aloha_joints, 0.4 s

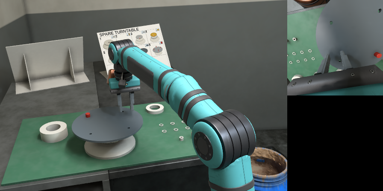R joints -7 12 73 0 94 16, 775 91 149, 0 1 -100, 15 99 1, 33. Camera -316 416 701, 86 -31 -41, -37 -93 -5
[-0.124, 0.217, 1.279, 0.008, 1.641, 0.271, 0.30]

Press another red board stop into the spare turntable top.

[0.020, 0.117, 1.422, 0.004, 1.600, 0.128, 0.30]
